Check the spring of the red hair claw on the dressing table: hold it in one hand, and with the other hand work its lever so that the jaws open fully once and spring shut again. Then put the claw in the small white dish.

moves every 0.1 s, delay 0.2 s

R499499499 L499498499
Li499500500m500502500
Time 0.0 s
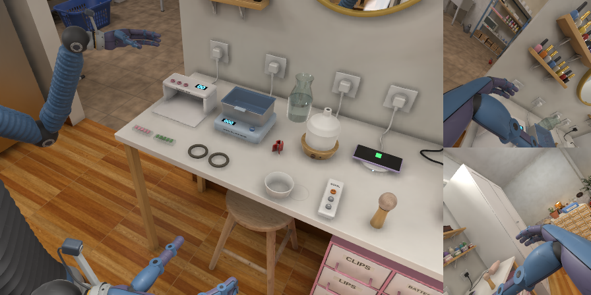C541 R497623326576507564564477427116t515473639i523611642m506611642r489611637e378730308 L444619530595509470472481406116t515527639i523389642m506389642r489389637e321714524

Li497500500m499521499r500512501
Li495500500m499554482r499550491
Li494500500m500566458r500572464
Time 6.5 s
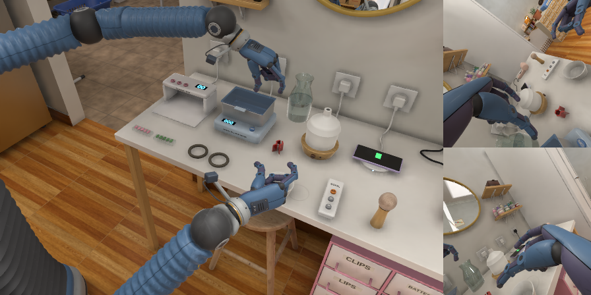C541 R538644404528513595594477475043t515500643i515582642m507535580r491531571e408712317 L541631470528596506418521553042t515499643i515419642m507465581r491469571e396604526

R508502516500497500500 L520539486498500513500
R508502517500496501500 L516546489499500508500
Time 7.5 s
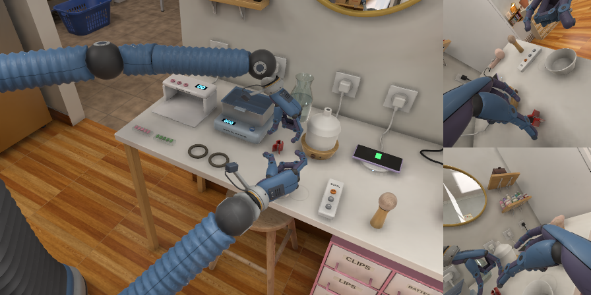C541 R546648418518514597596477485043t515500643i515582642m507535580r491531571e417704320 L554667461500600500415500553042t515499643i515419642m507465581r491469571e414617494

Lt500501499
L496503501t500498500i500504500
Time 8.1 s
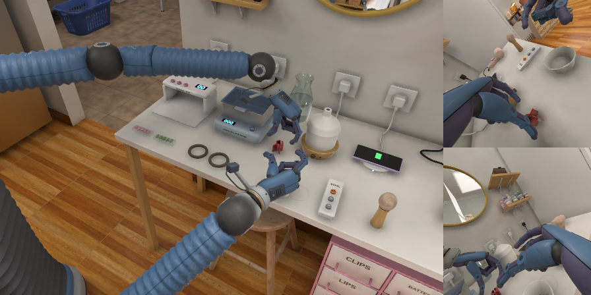C541 R546647418518514597596477485043t515500643i515582642m507535580r491531571e417704320 L553669461500600500415500553039t515498643i515422642m507465581r491469571e414619495

L498509500t499496500i500505500m500501500
L498504500t499496500i500505500
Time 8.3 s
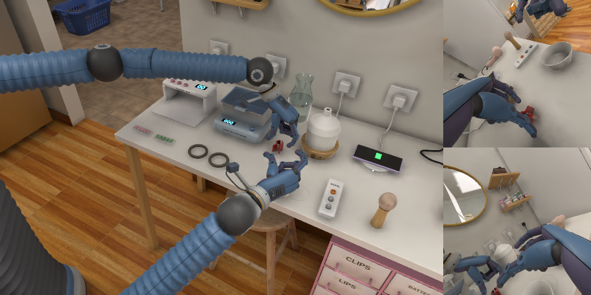C541 R546648418518514597596477485043t515500643i515582642m507535580r491531571e417704320 L553673462500600500415500553036t515496644i515425642m507465581r491469571e413621497

L498501500t499496500i500505500
Lt499495500i500505500
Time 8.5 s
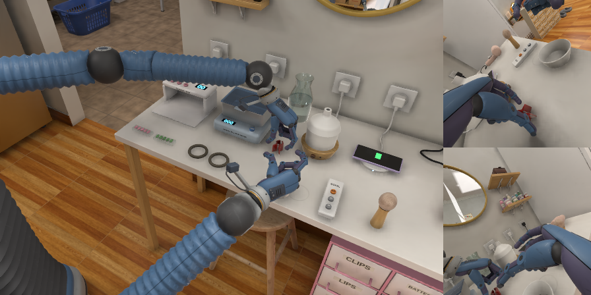C541 R546648418518514597596477485043t515500643i515582642m507535580r491531571e417704320 L552676462500600500415500553032t516494644i515429642m507465581r491469571e413623497

Lt499495500i500505500
Lt499495500i500505500
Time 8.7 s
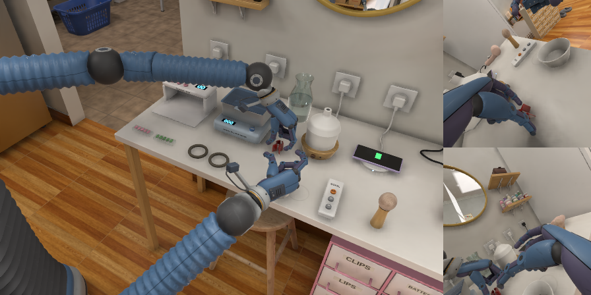C541 R546647418518514597596477485043t515500643i515582642m507535580r491531571e417704320 L552676462500600500415500553029t516492644i515432642m507465580r491469571e413623497

Lt499495500i500505500
Lt499495500i500505500
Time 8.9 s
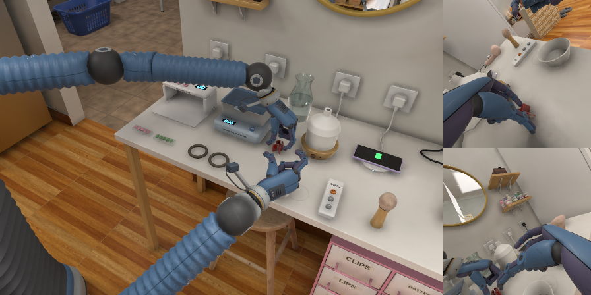C541 R546647418518514597596477485043t515500643i515582642m507535580r491531571e417704320 L552676462500600500415500553024t516489644i515436642m506464580r491469571e413623497

Lt499495500i500505500
Lt499500500i500501500
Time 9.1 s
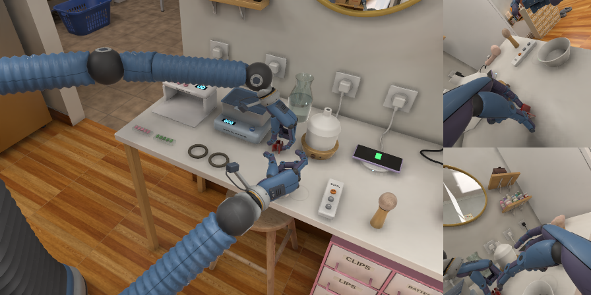C541 R546648418518514597596477485043t515500643i515582642m507535580r491531571e417704320 L552676462500600500415500553022t516488644i515438642m506464580r491469571e413623497

Lt498496500i500505498m500501499r500500499
Lt499491501i501509497m500501496r500500496
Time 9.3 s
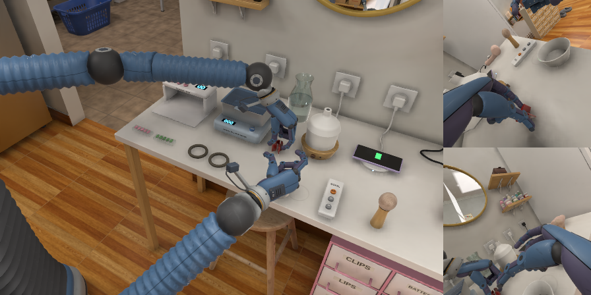C541 R546647418518514597596477485043t515500643i515582642m507535580r491531571e417704320 L552676462500600500415500553019t516486644i515440643m506464580r491469571e413623497

Lt499487501i501510496m500500496
Lm500500496r500500496
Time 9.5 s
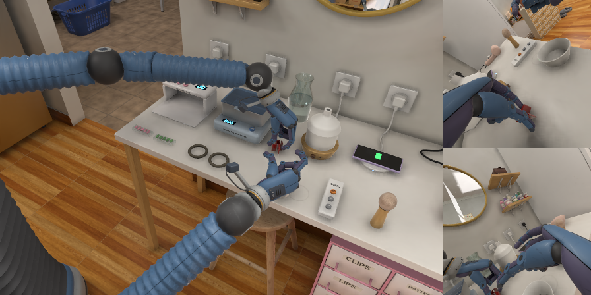C541 R546648418518514597596477485043t515500643i515582642m507535580r491531571e417704320 L552676462500600500415500553020t516487644i515440642m506464580r491469571e413623496

Li501510497m500500496r500499496
Lm500500496
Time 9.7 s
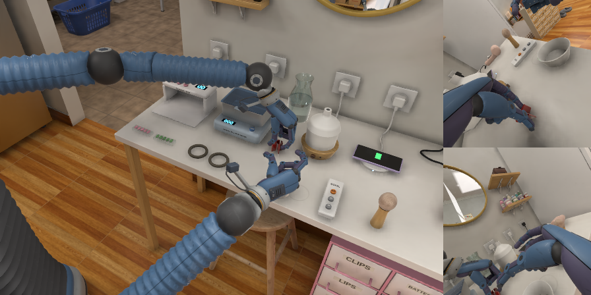C541 R546648418518514597596477485043t515500643i515582642m507535580r491531571e417704320 L552676462500600500415500553018t516485645i515441642m506464578r491469568e413623496

L497496500i501511496m500500496r500499496
Lm501500496r500499497
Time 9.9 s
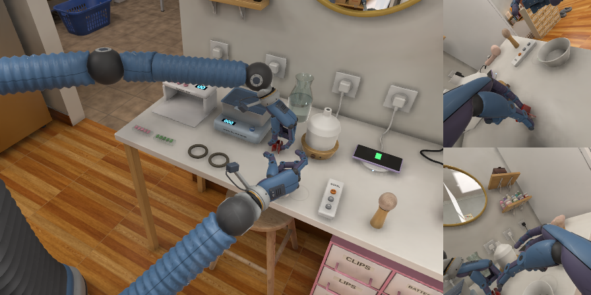C541 R546647418518514597596477485043t515500643i515582642m507535580r491531571e417704320 L552676462500600500415500553017t516484645i515441642m506464576r491468565e413623497

Lm501500496r500499497
Lm500500496r500499497
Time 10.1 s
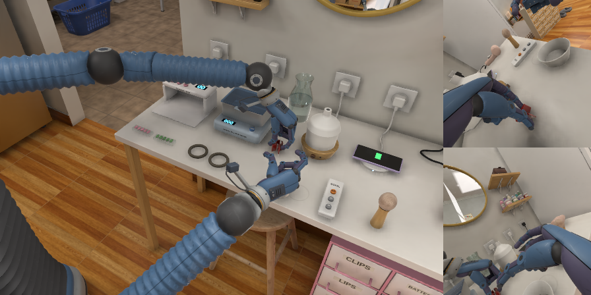C541 R546648418518514597596477485043t515500643i515582642m507535580r491531571e417704320 L552676462500600500415500553017t516484645i515441642m506463575r491467562e412623497

hold
L498497500m500500496r499498498
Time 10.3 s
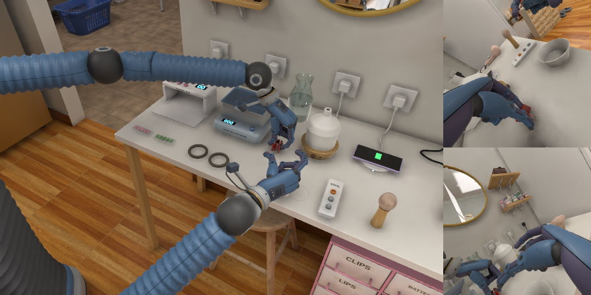C541 R546647418518514597596477485043t515500643i515582642m507535580r491531571e417704320 L552676462500600500415500553017t516484645i515441642m507463573r491467561e413623497

R498498502 L498490500
R498498503499500499500 L498480500500499499500m501499496
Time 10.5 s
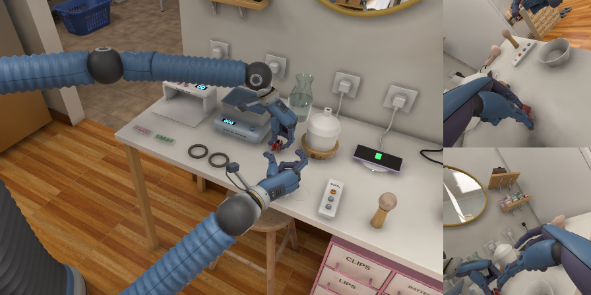C541 R546648418518514597596477485043t515500643i515582642m507535580r491531571e417704320 L552676462500600500415500553017t516484645i515441642m506463572r491466559e413623497

R498498505 L496472499496496497500e497490508
R499499506498501498500 L493468497492492495500
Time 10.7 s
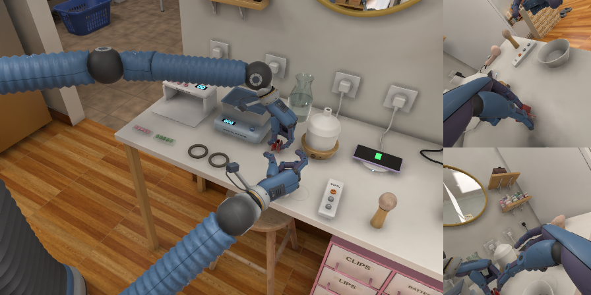C541 R546648418518514597596477485043t515500643i515582642m507535580r491531571e417704320 L552675462500600500415500553017t516484645i515441642m506463570r491465558e412623497

R498500509497501498500 L492471496490490494500m500501497
R498501511497501498500 L492479494488489493500
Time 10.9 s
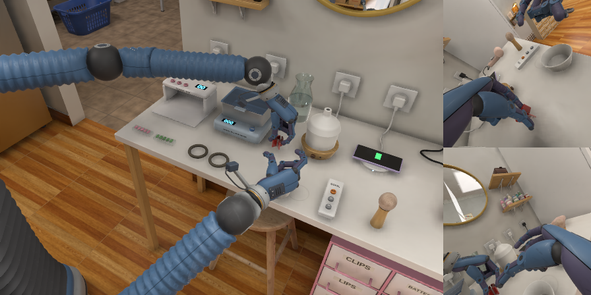C541 R546648419518514597596476486043t515500643i515582642m507535580r491531571e417703320 L552670461502600498414502551018t516484645i515441642m507462569r490464558e411620500

R499501513497501497500 L492484494488488493500
R499501515496501496500 L492485494488488493500
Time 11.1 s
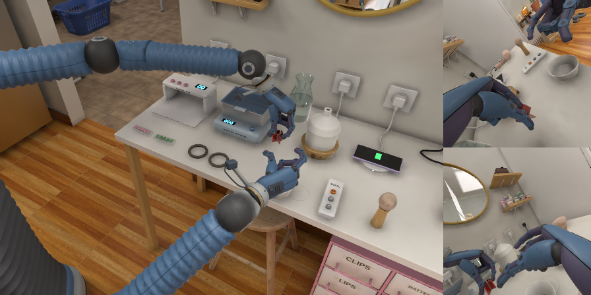C541 R546648420519516597596475485043t515500643i515582642m507535580r491531571e417703321 L551663460506599491411510544018t516484645i515441642m507462568r490464558e408618507

R499501515495501496500 L491485493488489493500
R498502515495502496500 L491486493488489493500
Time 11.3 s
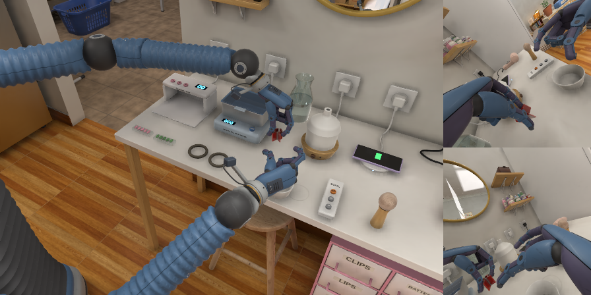C541 R546649423520518596595473485043t515500643i515582642m507535580r491531571e417704323 L550660458513598483408518535018t516484645i515441642m507463567r490464558e405619513

R498502516496502496500e504496505 L491487493488489493500
R498502517496501496500e507492497 L492487493488489493500
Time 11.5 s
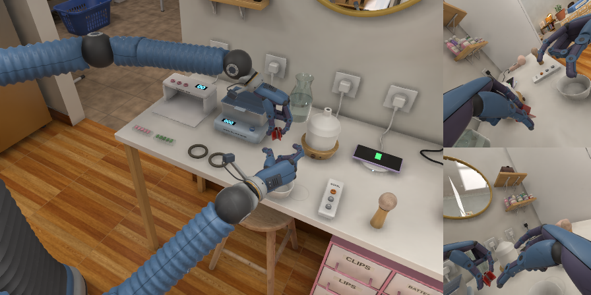C541 R546650427522521595594468485043t515500643i515582642m507535580r491531571e418703326 L548657456521594475406527523018t516484645i515441642m507463567r490464558e400620521

R499501514495501496500e507492499 L492488494490490494500
R498503515495501496500e504496507 L493490493492492495500
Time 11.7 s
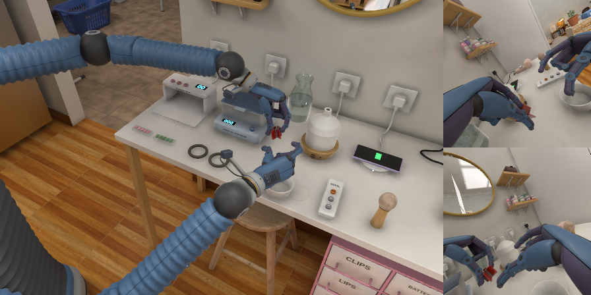C541 R546651430523523595593466485043t515500643i515582642m507535580r491531571e418703326 L547655455526592470406532515018t516484645i515441642m507463567r490464558e398620523

R498502514496501496500e502498510 L496494495495495497500
R499501512497501497500e501499510 L498497498
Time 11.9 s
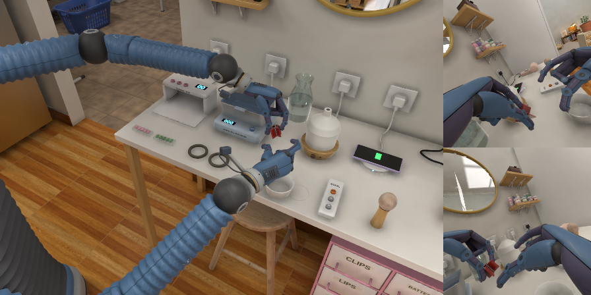C541 R546652433525525593592463486043t515500643i515582642m507535580r491531571e419701326 L546652454533588466407537505018t516484645i515441642m507463567r490464558e396621527

R500499507498501498500e502498507 L499498500499500499500
Re501499503
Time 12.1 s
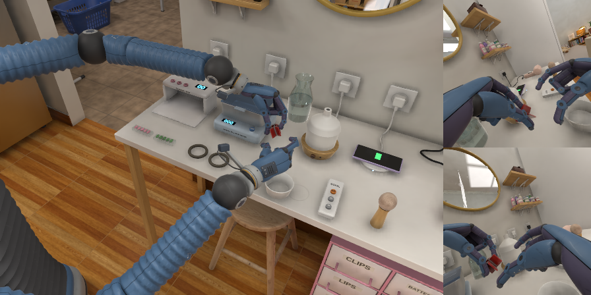C541 R545653436526528592590460486043t515500643i515582642m507535580r491531571e419701328 L545651452537586464408539500018t516484645i515441642m507463567r490464558e394622528

L499498499500500500500
hold
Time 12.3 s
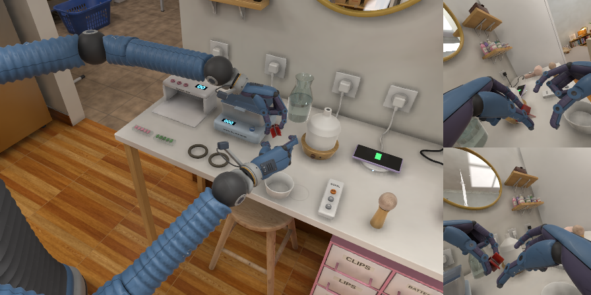C541 R546653438527529592590458487043t515500643i515582642m507535580r491531571e419701329 L546651452537585463408540499018t516484645i515441642m507463567r490464558e394622528

hold
hold
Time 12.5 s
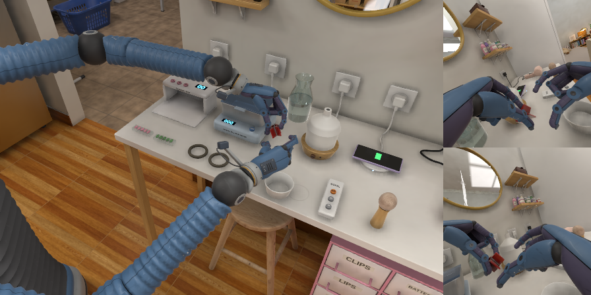C541 R546653438528529592590458486043t515500643i515582642m507535580r491531571e419701330 L546651452537585463408540499018t516484645i515441642m507463567r490464558e394622528

R498498499 L499499500
R498496499 L499500499
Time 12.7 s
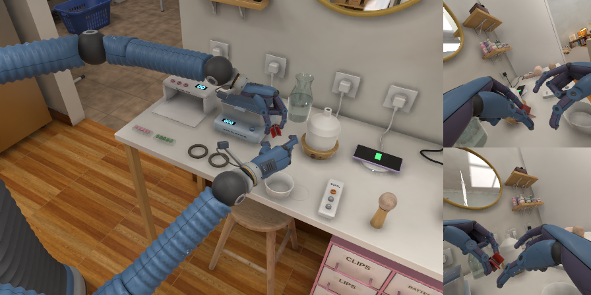C541 R546653438528529592590458486043t515500643i515582642m507535580r491531571e419701330 L546651452537585463408540499018t516484645i515441642m507463567r490464558e394622528

hold
hold
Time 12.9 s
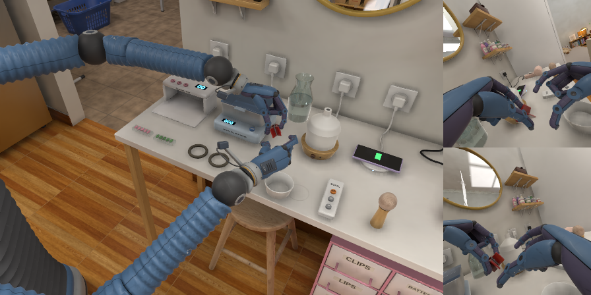C541 R546653438527529592590458486043t515500643i515582642m507535580r491531571e419702330 L546651452537585463408540499018t516484645i515441642m507463567r490464558e394622528

hold
R499501507500500501500t500502500i500498500
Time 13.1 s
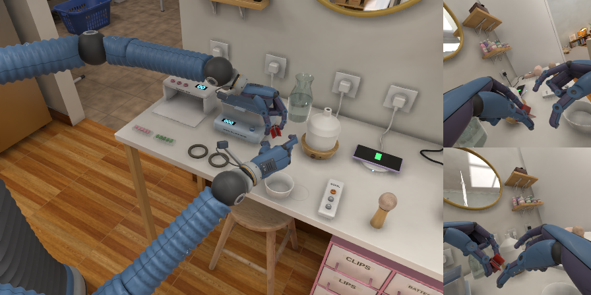C541 R546653438527529592590458486043t515500643i515582642m507535580r491531571e419702330 L546651452537585463408540499018t516484645i515441642m507463567r490464558e394623528

R500504515499499501500t500506501i500494500
R500506519499499501500t500509501i500491500
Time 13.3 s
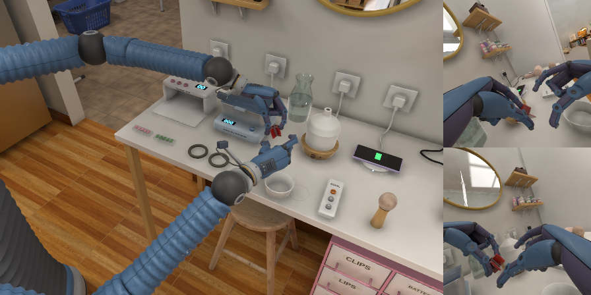C541 R546653438527529592590458486043t515500643i515582642m507535580r491531571e419702330 L546651452537585463408540499018t516484645i515441642m507463567r490464558e394623528

R501505516t500511501i500490500m500499500 Le503498496
R500504513t500512501i500490500
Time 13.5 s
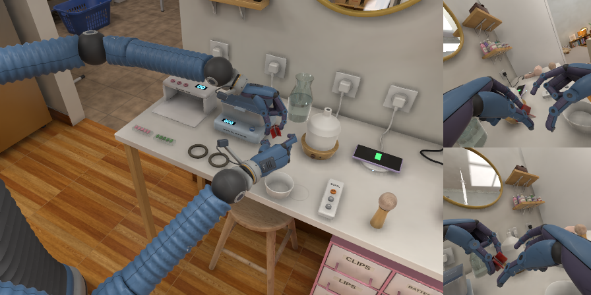C541 R545654441527530592590459487040t515502643i515580642m507535580r491531571e420701332 L546651452537585463408540499018t516484645i515441642m507463567r490464558e394623528

R500501509t499512501i500489500 L499497499
Rt499512500i500489500
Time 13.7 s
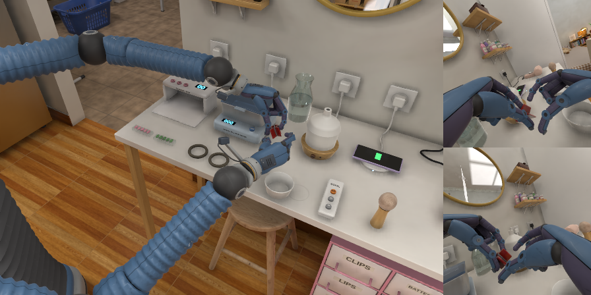C541 R546656445526530592590459488029t516510644i515572642m506536580r491531571e420700336 L546651452537585463408540499018t516484645i515441642m507463567r490464558e394621528

R499499501t499501500i500499500
R499498500t499502500i500498498m500499498r500500497 Lt500490501i501510497
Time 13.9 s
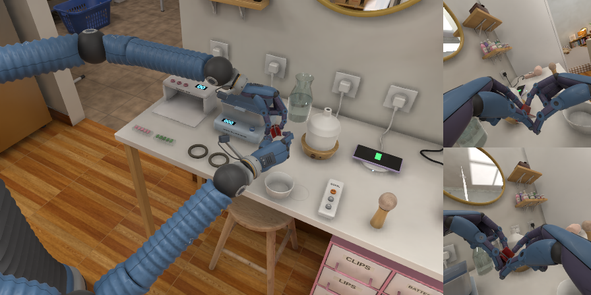C541 R546656447526530592590459488022t516514644i515567642m506536580r491531571e420700336 L546651452537585463408540499018t516484645i515441642m507463567r490464558e394621528

Rt499506501i501494497m500499496r500500496
Rt500517501i502485495m500500496
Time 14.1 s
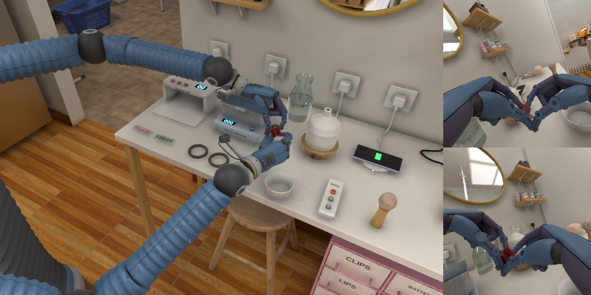C541 R546657447526530592590459488018t516517644i515564643m506536580r491531571e420700337 L546651452537585463408540499018t516484645i515441642m507463567r490464558e394621528

R499498500t500523500i502479493m501500496r500501496
Ri502480492m501500496
